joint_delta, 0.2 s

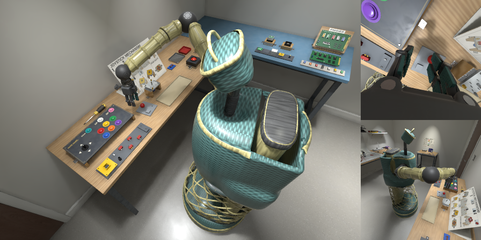R joints 123 40 57 113 111 71 -126, 676 -137 118, 0 2 -100, 14 -99 -2, 45. Torso joints 522. Base. Camera 28 513 980, 27 -55 -79, -93 -37 -5

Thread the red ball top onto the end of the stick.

R508540480523482505494500
